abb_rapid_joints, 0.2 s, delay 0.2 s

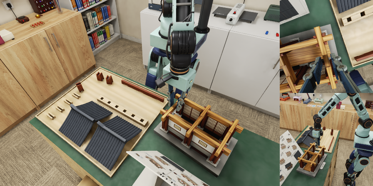R joints -27 30 3 105 -1 45 37, 445 241 146, -1 1 -100, -11 -99 -1, 26. Torso joints 433. Base. Camera 880 407 691, -54 -43 -72, -57 82 -6
MoveAbsJ [-27.3,30.3,2.9,105.3,-0.8,44.8,36.9], vmax, fine, tool0;
g_MoveTo 26.1;
Set_torso [433.0];
Set_base [0.0,0.0,0.0];

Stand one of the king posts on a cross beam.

MoveAbsJ [-27.0,28.3,2.9,105.0,-0.6,46.9,36.8], vmax, fine, tool0;
Set_base [0.0,-0.2,0.0];
